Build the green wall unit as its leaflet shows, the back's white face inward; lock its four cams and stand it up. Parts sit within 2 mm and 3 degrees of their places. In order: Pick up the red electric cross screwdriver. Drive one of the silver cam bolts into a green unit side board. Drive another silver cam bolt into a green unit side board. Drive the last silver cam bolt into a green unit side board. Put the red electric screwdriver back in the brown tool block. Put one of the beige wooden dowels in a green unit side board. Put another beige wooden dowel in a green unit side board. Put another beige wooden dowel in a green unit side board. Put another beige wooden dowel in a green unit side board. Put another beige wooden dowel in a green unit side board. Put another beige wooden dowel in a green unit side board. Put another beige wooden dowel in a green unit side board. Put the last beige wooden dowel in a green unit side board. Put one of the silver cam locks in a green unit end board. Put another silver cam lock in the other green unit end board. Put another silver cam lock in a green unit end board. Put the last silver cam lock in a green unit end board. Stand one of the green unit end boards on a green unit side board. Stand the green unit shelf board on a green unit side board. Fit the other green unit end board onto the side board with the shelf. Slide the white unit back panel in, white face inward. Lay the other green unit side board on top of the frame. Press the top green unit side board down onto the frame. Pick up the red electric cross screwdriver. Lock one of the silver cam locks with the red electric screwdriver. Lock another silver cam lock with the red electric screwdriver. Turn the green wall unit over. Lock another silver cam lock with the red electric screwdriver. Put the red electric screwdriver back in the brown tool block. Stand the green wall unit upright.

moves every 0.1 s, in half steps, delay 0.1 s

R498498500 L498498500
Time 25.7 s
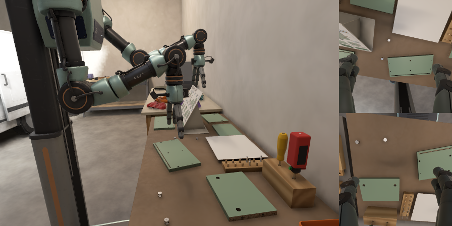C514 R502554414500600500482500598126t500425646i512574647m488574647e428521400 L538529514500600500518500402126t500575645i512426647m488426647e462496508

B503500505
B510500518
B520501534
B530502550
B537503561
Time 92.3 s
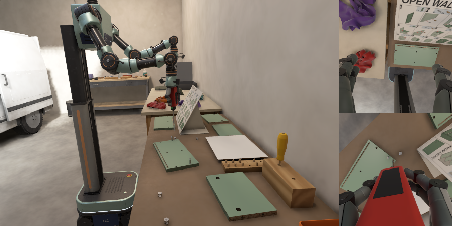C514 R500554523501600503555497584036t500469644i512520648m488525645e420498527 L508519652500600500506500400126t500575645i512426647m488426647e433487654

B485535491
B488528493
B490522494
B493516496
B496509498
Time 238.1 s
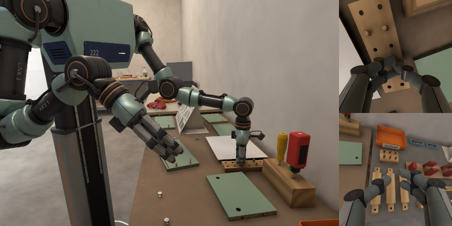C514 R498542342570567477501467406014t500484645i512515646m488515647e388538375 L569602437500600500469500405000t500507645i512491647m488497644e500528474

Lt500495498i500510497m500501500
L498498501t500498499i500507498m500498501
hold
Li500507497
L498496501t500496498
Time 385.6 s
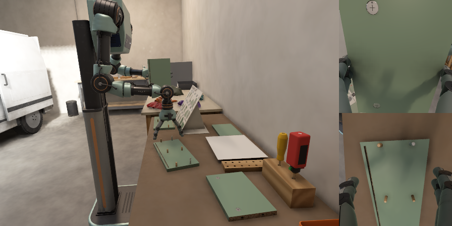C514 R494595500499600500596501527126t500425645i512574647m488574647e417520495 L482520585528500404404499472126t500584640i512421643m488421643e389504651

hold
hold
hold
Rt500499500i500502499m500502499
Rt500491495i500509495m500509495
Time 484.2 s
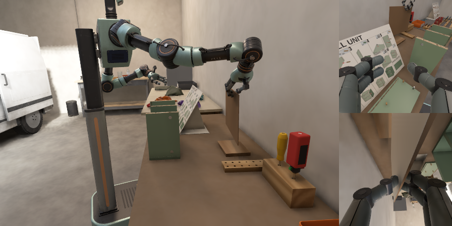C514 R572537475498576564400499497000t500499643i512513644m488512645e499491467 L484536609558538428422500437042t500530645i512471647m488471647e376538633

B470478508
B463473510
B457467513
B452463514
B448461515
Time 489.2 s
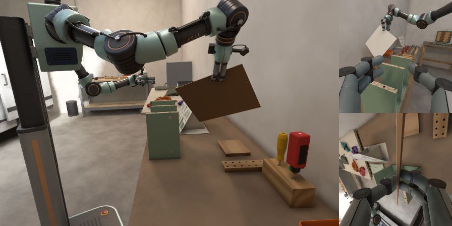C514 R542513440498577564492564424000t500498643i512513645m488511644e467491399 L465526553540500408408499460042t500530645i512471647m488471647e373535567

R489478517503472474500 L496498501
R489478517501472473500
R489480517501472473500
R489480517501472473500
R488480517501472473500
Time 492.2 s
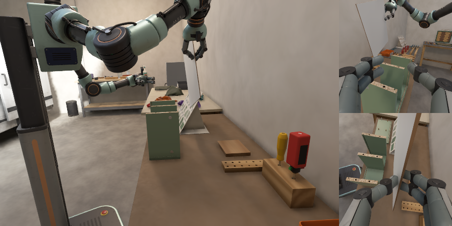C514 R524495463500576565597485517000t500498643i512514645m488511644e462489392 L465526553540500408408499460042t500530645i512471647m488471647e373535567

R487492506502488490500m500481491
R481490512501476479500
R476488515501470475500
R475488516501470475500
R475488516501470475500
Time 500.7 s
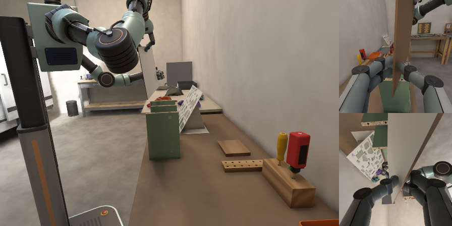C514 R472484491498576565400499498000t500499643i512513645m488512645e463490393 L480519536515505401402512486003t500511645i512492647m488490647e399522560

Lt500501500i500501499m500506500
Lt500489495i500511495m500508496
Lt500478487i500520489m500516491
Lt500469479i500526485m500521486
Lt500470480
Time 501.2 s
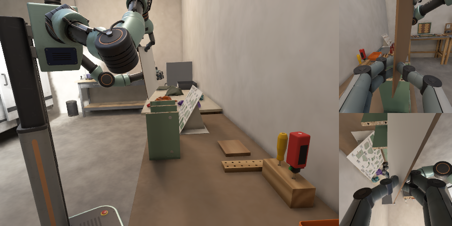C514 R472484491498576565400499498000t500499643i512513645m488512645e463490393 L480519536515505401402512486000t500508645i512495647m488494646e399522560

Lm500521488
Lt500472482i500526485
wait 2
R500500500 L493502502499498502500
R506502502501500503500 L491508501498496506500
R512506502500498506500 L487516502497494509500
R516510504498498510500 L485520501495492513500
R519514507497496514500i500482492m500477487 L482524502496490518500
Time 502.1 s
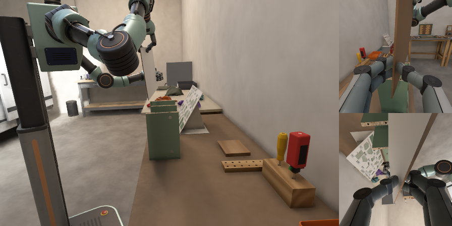C514 R474485491496576565400497497000t500499643i512513645m488512645e463493396 L479521536517505402402507484000t500508644i512495647m488494646e397524560

R521518508496494516500 L480528503495488519500
R523522508496494516500 L478530503495488519500
R523522508496496516500 L478530501495488519500
R523524508496496516500 L481530499495490519500
R526528510497498514500 L485532501495492519500
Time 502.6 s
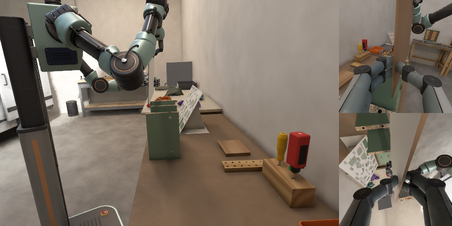C514 R480491493482576562402483493000t500499643i512513644m488512645e465505411 L475529536526504404404489474000t500508644i512495647m488494646e388530557

R526530510497500514500 L493530502496494518500
R526530510498502512500 L501530503496496516500
R523524506499504508500 L503526503497498514500
R516518504501506504500 L501518503498500510500
R506508502500506500500 L497508501498500506500
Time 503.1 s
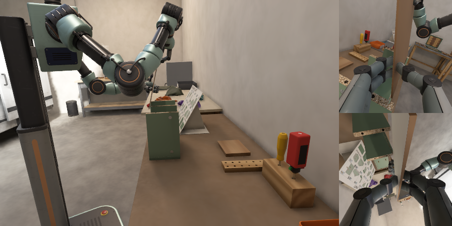C514 R488499495472575560405470493000t500498643i512512644m488512645e464512420 L474537536530505405409473470000t500508644i512495647m488494646e385532556

R498500499501506498500i500484493
hold
R496496501501502498500
R497496501
hold
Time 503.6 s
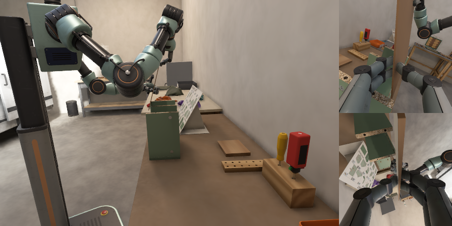C514 R489500495474575561404471496000t500498643i512512644m488512645e464512419 L474538536530505405409470470000t500508644i512495647m488494646e385532557

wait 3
L496496499
hold
hold
R497502501 L496502499
R498506499502502501500 L496506499499500502500
R497506501 L496508499
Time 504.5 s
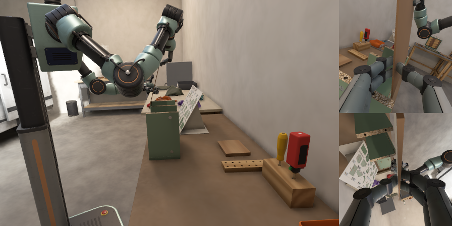C514 R489501495475575561404471496000t500498643i512512644m488512645e464512419 L474538536530505405409471470000t500508644i512495647m488494646e385532557

R497504501500502500500 L498506499
R497504501t500521486i500485494m500477486 L497506501
R497504501 L497504501
R497500503 L497502503
R496500505 L497502503
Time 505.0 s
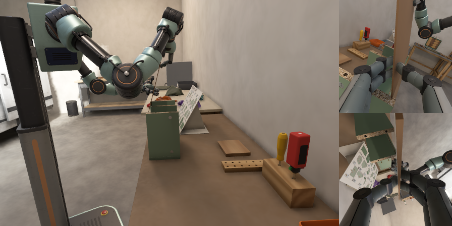C514 R489503495475575561405470497000t500498643i512512644m488512645e463513419 L474540536530505405410470470000t500508644i512495647m488494646e385532557

R497498508 L498502506
R497498508 L498500506
R497498503
R497500497502502501500 L497498501503500499500
R496502494504500501500 L498498499
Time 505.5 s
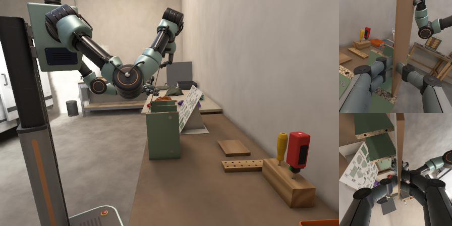C514 R489503496475575561405470497000t500498643i512512644m488512645e463514420 L474541537530505405410469470000t500508644i512495647m488494646e386531558

R496502494504500499500 L498498499504500499500t500472483i500527484
R498502495
L497498501502500501500
R497502497502502501500 L496498501502502501500
R495502496 L496498499
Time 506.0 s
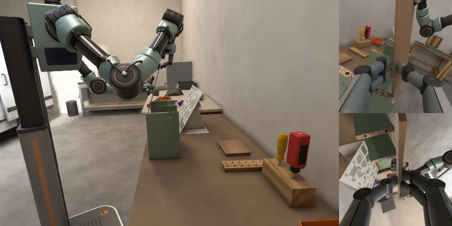C514 R489504495475574563405470497000t500498643i512512644m488512645e461513416 L474541537529508405409470470000t500508644i512495647m488494646e386531557

R491500495503500499500 L496498499501500498500
R487496495502500494500 L494498500500500494500
R479494499502502490500 L492498499502500490500
R472494501500502487500 L491500501500500487500
R464492500502502484500 L489500500500500483500
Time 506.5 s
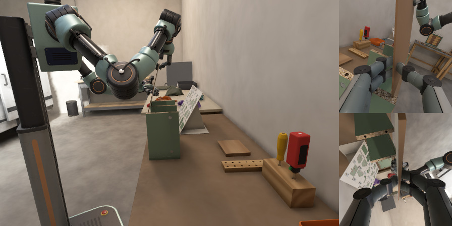C514 R487504494478574564404473497000t500498643i512512644m488512645e460512411 L474541536529507405408474470000t500508644i512495647m488494646e385531557

R460494498503502480500 L487502500501500479500
R458496498501500479500 L487502500501500479500
R460498498501500481500 L487504500501502481500
R468498501501500485500 L489504500500502483500
R476498502502500490500 L491502501500500487500
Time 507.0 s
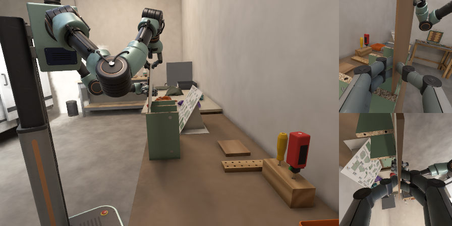C514 R478503494491577564400491498000t500498643i512512644m488512645e456507400 L471542536529502404405490471000t500508644i512495647m488494646e383533557

R485498501502500494500
R492496499
hold
hold
hold
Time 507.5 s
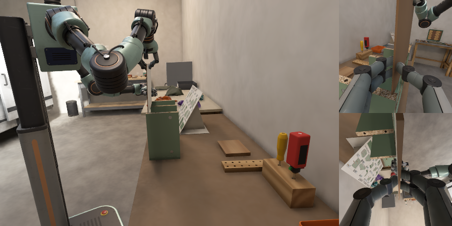C514 R475503494495577564400496498000t500498643i512512644m488512645e455504395 L471542536529501404404495471000t500508644i512495647m488494646e383533557

hold
hold
Rt500522486i500486495
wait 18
Lt500473483i500528483
hold
hold
hold
hold
hold
hold
R494504500501500498500 L496506501501500496500
R490512498502500494500 L494514500500500494500
R486516497502500494500 L494516500500500494500
R486516497502500494500 L494514500t500479488i500522488m500516492
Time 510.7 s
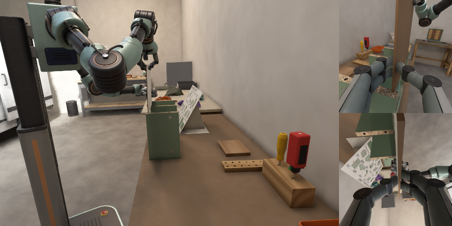C514 R474505494496577564400497497000t500498643i512512645m488512645e454503393 L470544536529500404404497471000t500508644i512495647m488494646e383533557

R489508500 L496510501501500496500t500493497i500508497m500506498
Lt500501500i500499500m500499500
Lt500502500i500498500m500498500
Lt500503500i500497500m500497500
Lt500504499i500496499m500496499
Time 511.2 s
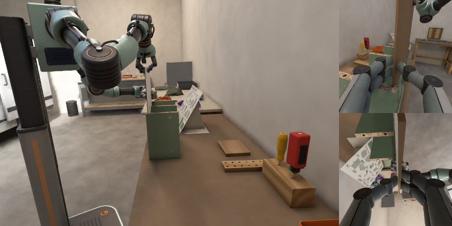C514 R473507494498576565400500497000t500498643i512512645m488512645e452500389 L470547536529500404404499471001t500510645i512493647m488492646e383533557

Lt500514500i500484499m500487500
Lt500511500i500487499
Lt500508501
hold
hold
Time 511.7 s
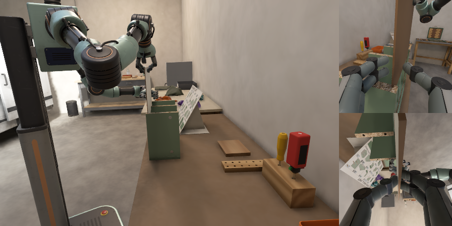C514 R473507494498576565400500497000t500498643i512512645m488512645e452500389 L470547536529500404404499471025t500522645i512480646m488480646e383533557

Rt500522485
R497500501 L496496505
R497510501 L489490524
R496522499 L481484546
R496538501 L478480560
R496550501 L475472568
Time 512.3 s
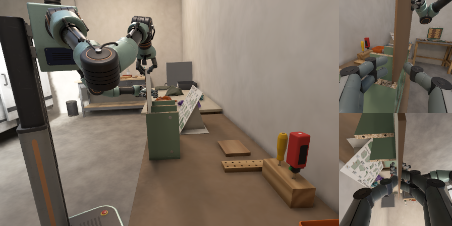C514 R473510494498576565400499497000t500498643i512512645m488512645e451500389 L469545541529500404404499471027t500523645i512478646m488478646e382533561

R497560501 L475456568
R497564501 L477444564
R496566501 L480448550
R496564499 L484460537
R496564499 L491476520
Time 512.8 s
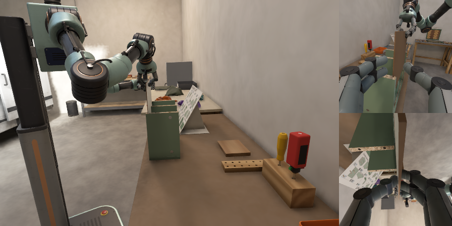C514 R473526494498576565400499497000t500498643i512512645m488512645e441511390 L464534558529501404404499471027t500523645i512478646m488478646e378531572

R498564499 L495490507
R498566499
R498562499
R498554499
R498544499
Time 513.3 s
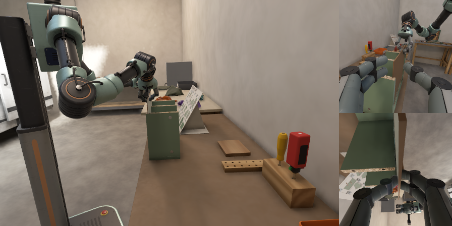C514 R473544494498576565400499497000t500498643i512512645m488512645e428523395 L463531560529500404404499471027t500523645i512478646m488478646e378530574

R498532499
R496524499
R498520499
R498518499
R497516501
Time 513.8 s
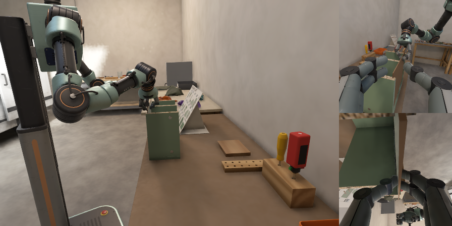C514 R473554494498576565400500497000t500498643i512512645m488512645e421527399 L463531560529500404404499471027t500523645i512478646m488478646e378530574

R497514501
R498506499
hold
hold
hold
hold
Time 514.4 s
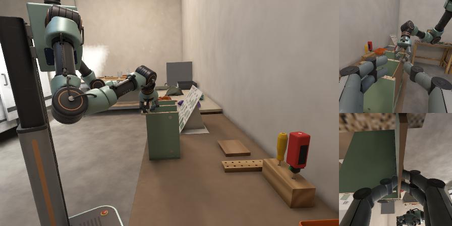C514 R473557494498576565400500497000t500498643i512512645m488512645e419528401 L463531560529500404404499471027t500523645i512478646m488478646e378530574

hold
L501498498
hold
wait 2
R498502499498500499500t500517489i500490496m500482491 L496476499t500505500i500495500m500495500
R498500499t500506497i500496499m500494498 L496456499t500513500i500487500m500487500
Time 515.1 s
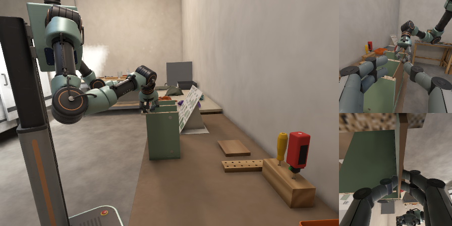C514 R473557494498576565400500497000t500498643i512512645m488512645e419528401 L463531560529500404404499471027t500523645i512478646m488478646e378530574

Rt500499500i500501500m500501500 L498450499t500521500i500479500m500479500
Rt500498500i500502500m500502500 L498458499t500526500i500474500m500474500
Rt500497500i500503500m500503500 L498474499t500528500i500472500m500472500
R498496499t500496500i500504500m500504500 Lt500529500i500475500m500471500
R498480495t500484501i500509501m500509501 Lt500528498i500472498m500471498
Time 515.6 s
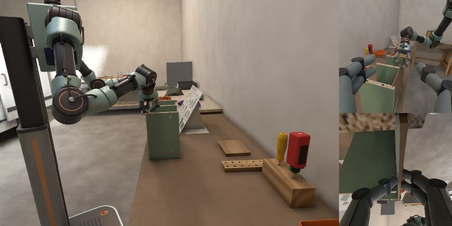C514 R473557494498577564400500497002t500496644i512515645m488515645e419529401 L463522560529500404404499471081t500550646i512452647m488452647e378530575

R497464490i500507501m500507501 Lt500527494i500471493m500472493
R498454487t500488501i500503501m500504501 Lt500519492i500477492m500480492
R499450485t500495501i500498501m500499501 Lt500510495i500487494
R499446480i500498501 Lt500506496
R498444476
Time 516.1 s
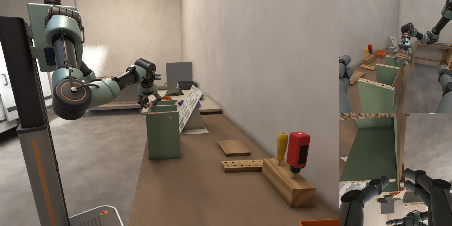C514 R473548491498577564400500497024t500480645i512521646m488522646e426521393 L463521560529500404404499471126t500585640i512416640m488416641e378530575

R500450477 Lt500502499
R498460482t500496500i500503500m500503500
R497474490t500488500i500512500m500512500
Rt500480500i500520500m500520500
Rt500474500i500526500m500526500
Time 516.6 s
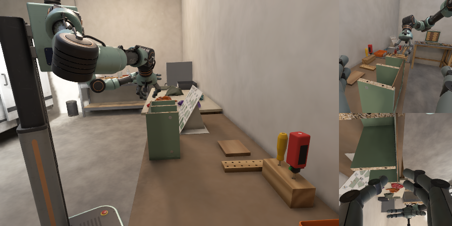C514 R473537487498577564400500497030t500476645i512523647m488523647e441492377 L463521560529500404404499471126t500588638i512414640m488414639e378530575

Rt500472500i500528500m500528500
Rt500473500i500529500m500529500
Rt500472499i500529499m500528499
Rt500473495i500528494m500526495
Rt500474491i500527488m500528488
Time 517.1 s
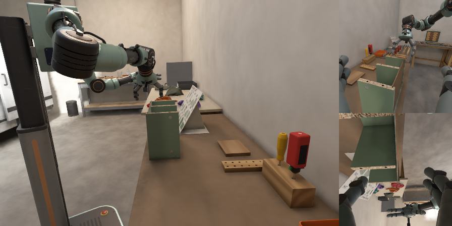C514 R473537487498577564400500497109t500437646i512563648m488563648e441492377 L463521560529500404404499471126t500588638i512414640m488414639e378530575

Rt500476487i500523487m500524487
Rt500484489
Ri500509494m500509494
Rt500496496
hold
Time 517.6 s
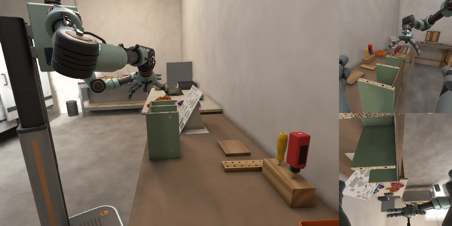C514 R473537487498577564400500497126t500406633i512593634m488593634e441492377 L463521560529500404404499471126t500588638i512414640m488414639e378530575

hold
hold
B502501498
B509504492
B519508483
B530513474
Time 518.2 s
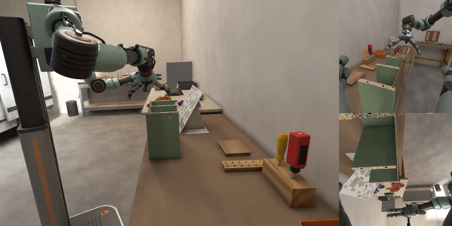C514 R473537486499577564400500498126t500404631i512595633m488595633e441492377 L464521560528500404404499472126t500588638i512414640m488414639e380530576

B541517465
B550520457
B555521452
B560523447
B562523445
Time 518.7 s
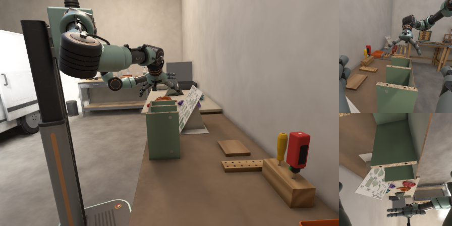C514 R488537490507577564401500512126t500404631i512595633m488595633e441492386 L489522564515500401401499485126t500588638i512414640m488414639e408530591

B561523446
B559523448
B556522451
B549519456
B543517462
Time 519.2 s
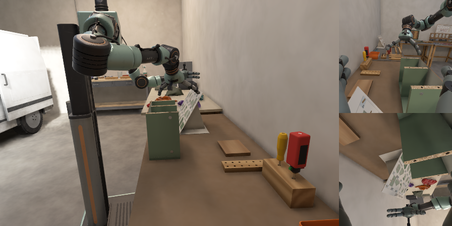C514 R511537491519577561405500531126t500404631i512595633m488595633e443492397 L526522563495500400400499505126t500588638i512414640m488414639e450530605

B533514471
B522509480
B511505489
hold
hold
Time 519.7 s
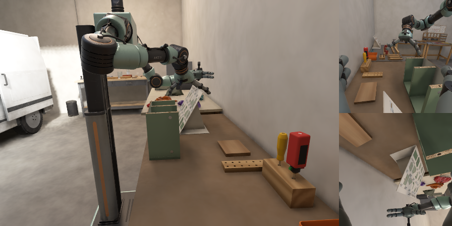C514 R522537489525577559408500540126t500404631i512595633m488595633e445491403 L544522560485500401401499515126t500588638i512414640m488414639e472530609

hold
hold
hold
hold
hold
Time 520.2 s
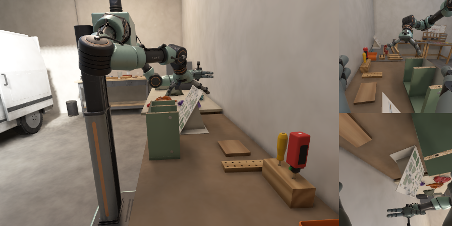C514 R521537489525577559408500540126t500404631i512595633m488595633e445492403 L543522559485500401401499515126t500588638i512414640m488414639e472530609

hold
hold
hold
L485508507510500497500
L469516515520498494500
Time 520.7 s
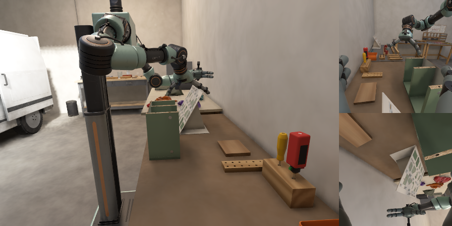C514 R520537489525577559408500540126t500404631i512595633m488595633e445492403 L543521559485500401401499515126t500588638i512414640m488414639e472530609

L454524520527498491500
L446528523531498489500
L442530523533498489500
L444534523535498491500
L446536523535498493500
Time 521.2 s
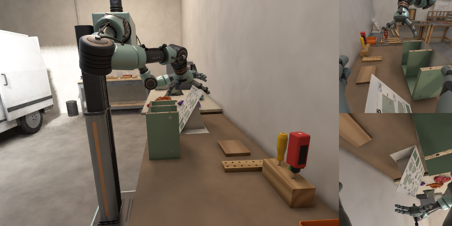C514 R521537489525577559408500540126t500404631i512595633m488595633e445492403 L531529564489526404401504513126t500588638i512414640m488414639e461534615

L448538523533498493500
L448540523533498493500
L450544525536496495500
L450550525536496497500
L452556524536496497500
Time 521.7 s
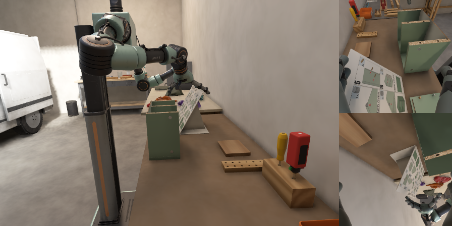C514 R521537489525577559408500540126t500404631i512595633m488595633e445492403 L518541571494556417401507512126t500588638i512414640m488414639e447536621

L454560524536496499500
L454562526536494499500
L454564526536494501500
L454564526536494501500
L456566526536492501500
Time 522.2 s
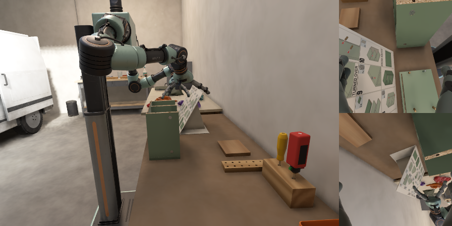C514 R521537489525577559408500540126t500404631i512595633m488595633e445492403 L506558578499580439401505509126t500588638i512414640m488414639e432538618

L454568528536492501500
L454568528536492503500
L456568528536492503500
L456568528536492503500
L456568528536492503500
